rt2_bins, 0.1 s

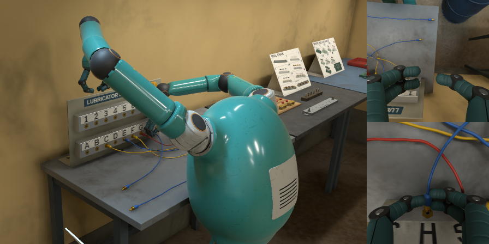R 572 -167 56, 22 3 -98, -11 99 0, 5, tips 0 -12 130, 12 10 131, -12 10 132. L 440 268 385, -13 1 -99, 1 100 1, 24, tips 0 22 129, 12 -20 130, -12 -20 130. Base. Camera -756 1201 861, 60 -72 -36, -75 -65 5

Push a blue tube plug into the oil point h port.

0 132 128 128 128 128 128 255 128 128 128 128 128 128 128 128 128 128 128 128 128 128 128 207 128 128 128 128 128 128 128 128 128 128 128 128
